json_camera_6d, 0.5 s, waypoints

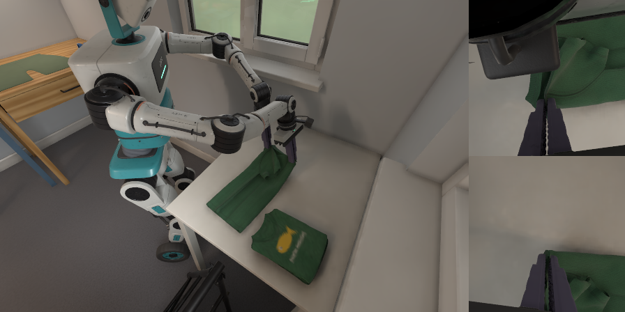R 246 11 910, 27 74 61, -67 60 -43, 6. L 151 -51 973, 21 72 66, -68 60 -43, 4. Base. Camera 1507, -1 -70 -72
{"right": {"position": [0.246, 0.011, 0.910], "rotation": [0.688, 0.294, -0.664, -0.673, 0.600, -0.432], "gripper": 0.006}, "left": {"position": [0.151, -0.051, 0.973], "rotation": [0.708, 0.359, -0.609, -0.675, 0.597, -0.433], "gripper": 0.004}, "base": [0.000, 0.000, 0.000]}

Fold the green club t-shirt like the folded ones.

{"right": {"position": [0.239, -0.045, 0.854], "rotation": [0.625, 0.346, -0.700, -0.692, 0.660, -0.292], "gripper": 0.007}, "left": {"position": [0.147, -0.112, 0.919], "rotation": [0.649, 0.402, -0.646, -0.695, 0.657, -0.290], "gripper": 0.000}, "base": [0.000, 0.000, 0.000]}
